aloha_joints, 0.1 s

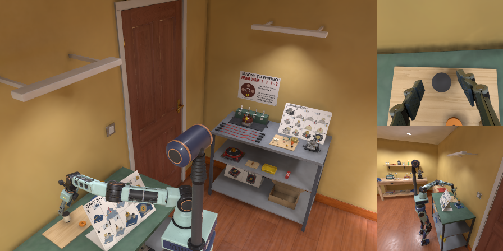R joints -31 77 -62 56 74 54 -27, 797 91 940, 40 3 -92, 8 -100 0, 66. Torso joints 429. Base. Camera -415 1130 2307, 32 -82 -48, -93 -37 1
[-0.544, 1.346, -1.087, 0.970, 1.284, 0.943, -0.466, 0.48, 0.429, 0.000, 0.000, 0.000]

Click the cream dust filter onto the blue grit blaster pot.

[-0.539, 1.363, -1.072, 0.964, 1.289, 0.924, -0.466, 0.48, 0.429, 0.000, 0.000, 0.000]
